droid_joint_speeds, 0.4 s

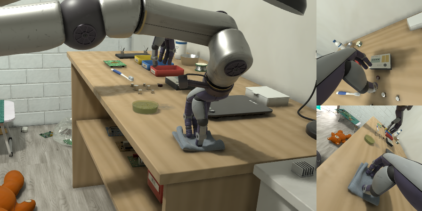R joints 0 74 26 17 76 -88, 665 -166 18, 0 -1 -100, 12 99 -1, 36, tips 16 25 137, 25 77 138, 5 78 138, -14 79 134. L joints 6 59 40 135 -51 -136, 738 321 95, -1 -1 -100, -81 -59 2, 55, tips 17 -16 137, 26 -87 138, 5 -87 138, -15 -88 134. Camera 291 -954 368, 31 90 -31, 95 -31 6

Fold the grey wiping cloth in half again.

[0.00, 0.14, -0.33, -0.01, 0.18, 0.05, 0.64, 0.003, 0.001, 0.000, 0.000, 0.000, 0.000, 0.000, 0.000, 0.000, 0.000, 0.000, 0.000, 0.00, 0.00, 0.00, 0.00, 0.00, 0.00, 0.48, 0.000, 0.000, 0.000, 0.000, 0.000, 0.000, 0.000, 0.000, 0.000, 0.000, 0.000, 0.000]
